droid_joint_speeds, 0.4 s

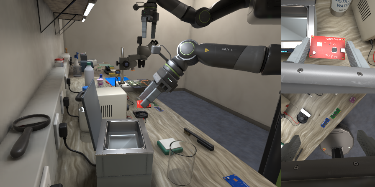R joints 62 -21 57 -4 -116 29, 596 70 1148, 0 0 -100, 0 -100 0, 110. L joints -12 30 105 6 -58 -141, 439 460 934, 57 30 -76, 46 -89 0, 69. Torso joints 905. Camera 223 974 1124, 39 -87 -29, -91 -42 4

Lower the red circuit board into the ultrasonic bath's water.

[0.00, 0.00, 0.01, 0.00, 0.00, 0.00, 0.00, 0.03, 0.56, -0.44, 0.53, 0.30, 0.11, 0.42, 0.000]
